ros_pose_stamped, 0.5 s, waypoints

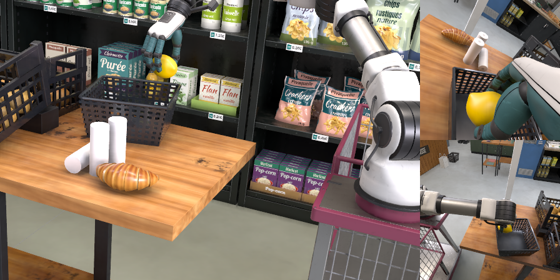R 134 -726 187, 1 1 -100, 96 -29 0, 52, tips 14 9 124, 21 74 125, 4 78 125, -12 74 122. Camera 1520 -127 556, -89 -29 -35, -34 93 9
pose: {position: {x: 0.1337, y: -0.7261, z: 0.1868}, orientation: {x: -0.802, y: -0.598, z: -0.004, w: 0.001}}
gripper: {position: 0.0522}
thumb: {thumb_x: 0.0144, thumb_y: 0.0089, thumb_z: 0.1243}
index: {index_x: 0.0211, index_y: 0.0742, index_z: 0.1253}
middle: {middle_x: 0.0038, middle_y: 0.0780, middle_z: 0.1254}
ring: {ring_x: -0.0124, ring_y: 0.0738, ring_z: 0.1218}

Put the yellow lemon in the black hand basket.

pose: {position: {x: 0.1100, y: -0.7672, z: 0.1726}, orientation: {x: -0.826, y: -0.564, z: 0.000, w: 0.001}}
gripper: {position: 0.0369}
thumb: {thumb_x: 0.0154, thumb_y: 0.0179, thumb_z: 0.1243}
index: {index_x: 0.0206, index_y: 0.0681, index_z: 0.1244}
middle: {middle_x: 0.0038, middle_y: 0.0758, middle_z: 0.1250}
ring: {ring_x: -0.0119, ring_y: 0.0721, ring_z: 0.1213}
